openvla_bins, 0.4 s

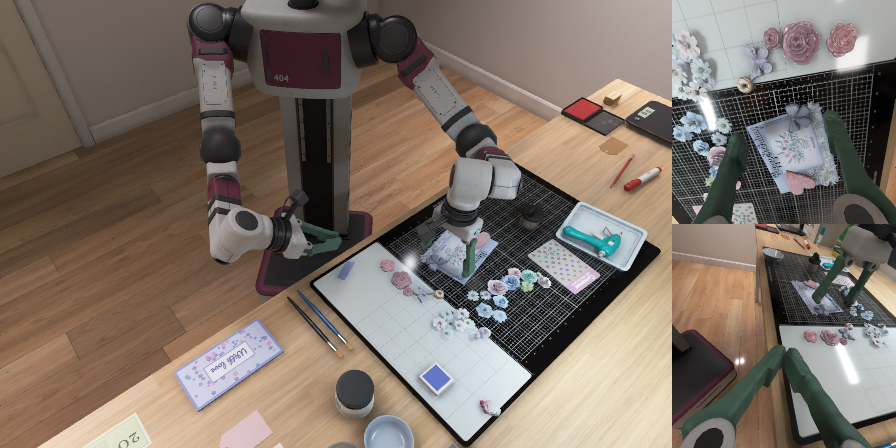R -7 34 1000, 80 11 58, 37 68 -64, 0. L 230 65 998, -2 70 72, -70 -52 48, 92. Camera 822, 0 -68 -73

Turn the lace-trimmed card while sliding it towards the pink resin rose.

127 128 128 128 128 128 0 128 129 127 128 127 127 235
